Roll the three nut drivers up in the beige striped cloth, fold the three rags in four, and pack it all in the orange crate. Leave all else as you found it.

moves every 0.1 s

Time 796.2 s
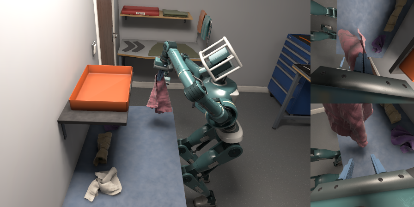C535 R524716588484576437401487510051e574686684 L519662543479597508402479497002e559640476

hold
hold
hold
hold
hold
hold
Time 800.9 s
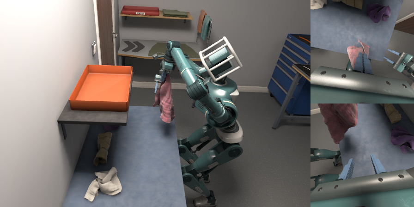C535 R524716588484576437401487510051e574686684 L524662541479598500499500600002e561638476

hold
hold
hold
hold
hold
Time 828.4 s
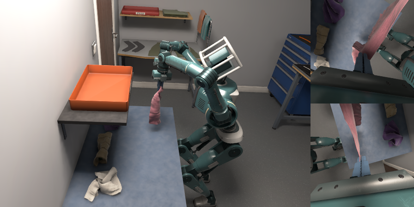C535 R521684588487593466401488503002e565656668 L521682544493600500596507527002e573626486

R516504474501499497500e495488486 L517504473500502498500
R519505468502499497500 L519504467501502498500
R519505470501499497500 L518504469500502498500e511507466
R519504470500499496500 L519505470499502498500e507511465
R519504470501498496500 L519505469499502497500e506516464
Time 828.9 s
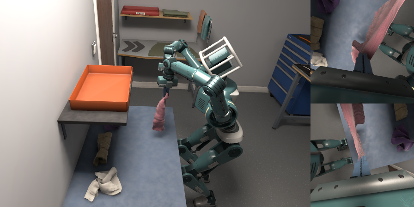C535 R531687573493594467400493502002e561650659 L531684528496600500597504523002e579629468

R518505469501498497500 L519505469500502497500e506519464
R518505470500499496500 L518505469500502498500e511517467
R518504471500499496500 L518504469499502498500e513518470
R518505473501499497500 L518505472499502498500e508522471
R514511486 L514511486
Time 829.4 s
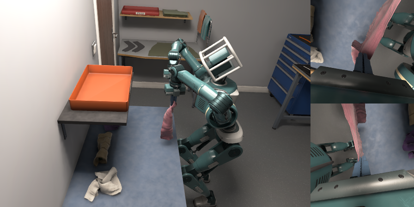C535 R541689556500595469400500499002e556644646 L541687511499600500598501519002e584640450

R510517502 L510517502
R508519510 L509519510500500499500
R507519511 L508519510
R504515513 L504515513
R500510518 L499510518
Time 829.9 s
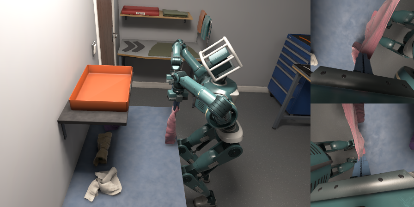C535 R545698559500595469400500499002e557647651 L546696514500600500598500519002e582642449

R498509521 L498508521
R498509520 L498508520
R498508519 L498508519
R498508520e509508517 L498508520e493489519
R498508520 L498508520e494488520
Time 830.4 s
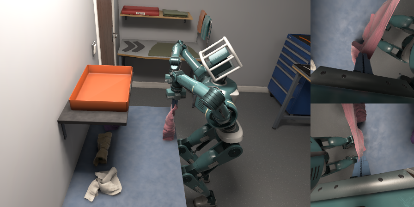C535 R544704571500595469400500499002e560653661 L545701526500600500598500519002e577637458

R497508520 L497508519
R490509517501499498500 L491510516500499500500
R484511514502499497500 L484511514500497500500
R481511512502499498500 L481511512500496500500
R481511513502500499500 L481511512500496500500
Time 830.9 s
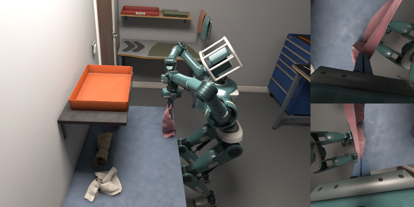C535 R538709580503596471400503498002e561659667 L539706535501600500597499523002e569635468

R481511513502500498500 L481511512500497501500
R482510512 L482511511500497501500
R489506507 L489507507
L497502502500499500500
hold
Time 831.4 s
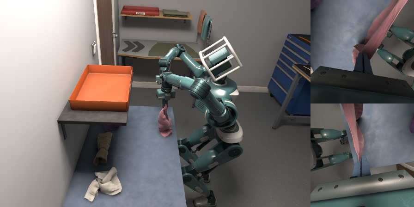C535 R531713585505596472400505498002e560663668 L532711539500600500596500527002e564636475

R500500500
R500500500500499499500
hold
hold
hold
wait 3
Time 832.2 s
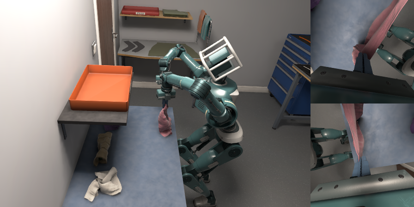C535 R531713585506596473400506497002e560663668 L532710539500600500596500527002e564636474

R490507504501500499500 L490506504500499500500
R480513508 L480513508500498500500
R476516510501500499500e494505496 L476516509500498500500
R477515509502500499500 L477515509500498500500
R478514509502500499500 L478515508500497501500
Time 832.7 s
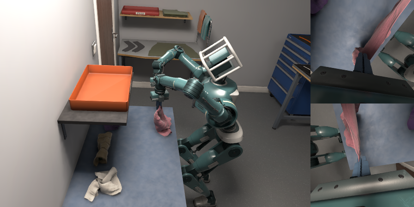C535 R522719588508596475400508497002e557665666 L522717543501600500595499530002e557640480

R477515509502499499500 L477515508500497501500
R477515507501499498500 L477515507500497500500
R477516506501500498500 L477517504500497500500
R477517505502500498500 L478517504500497500500
R478517505 L478516504500496501500
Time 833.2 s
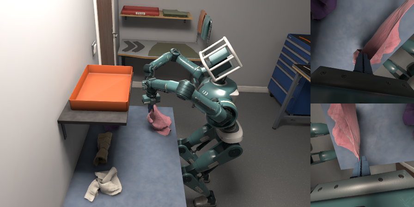C535 R508729592513597478401512496002e551670662 L509726547501600500593499536002e549646488

R478516505502499499500 L478517503500496501500
R477516505502499498500 L478517503500496500500
R477517503502500498500 L477517502500496500500
R477517503502500499500 L477517501500495500500
R477516503502500499500e489506484 L478516501500494501500
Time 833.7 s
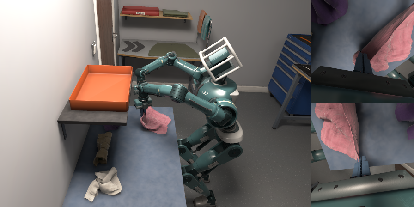C535 R496738595516597481401516496002e544675655 L496736549501600500590499544002e542655494

R478516502501500499500 L479516501500495501500
R478517502501500499500 L478517501500495500500
R477517502502500499500 L478517500500495500500
R478515501 L479515499500495501500
R480514500 L480514499500496501500
